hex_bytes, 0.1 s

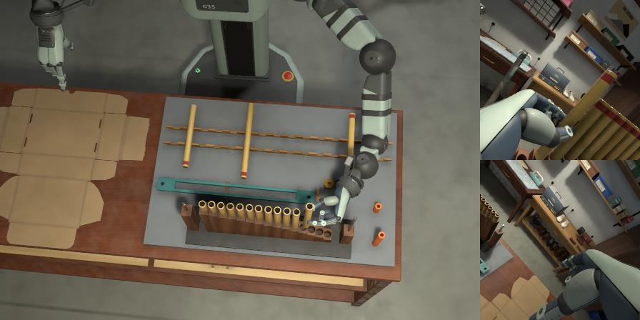R -431 1130 619, 0 100 0, -10 0 -100, 60, tips 13 -11 103, 13 88 104, 5 37 63, -9 34 56. L 102 1467 367, -97 0 -24, -24 1 97, 5, tips 13 -27 104, 14 -53 105, 5 -38 53, -9 -36 47. Base. Camera 1664, -5 94 33, 100 5 0

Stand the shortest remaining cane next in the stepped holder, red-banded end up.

8008008008008008004178008008008008008008008008008008008007ED7FA8167FC80E7F5FFF800800800800800800800800800800800800800800800
